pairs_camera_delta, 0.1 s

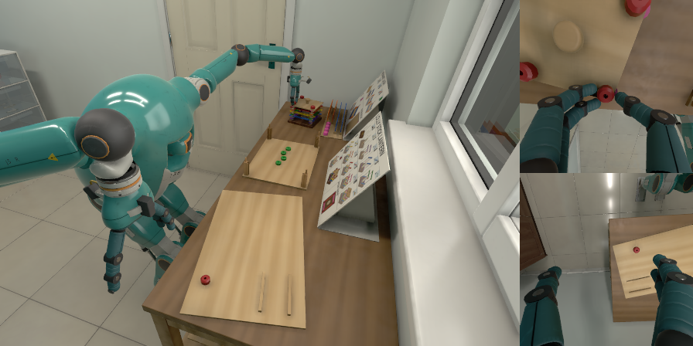R -215 141 515, -3 82 57, 31 -53 78, 126, tips 0 -75 146, 12 74 147, -12 74 147. L 182 -389 1523, -1 82 57, -28 54 -79, 22, tips 0 21 144, 12 -21 146, -12 -15 145. Base. Camera 666, 3 -82 -57

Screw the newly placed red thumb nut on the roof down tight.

R: position x=+0 y=+0 z=+0 | L: position x=+1 y=+0 z=-1 grip=+9 thumb thumb_x=+0 thumb_y=+3 thumb_z=+1 index index_x=+0 index_y=-2 index_z=+1 middle middle_x=+0 middle_y=-10 middle_z=+1 | base forward=+0 left=+0 turn_left=+0.0
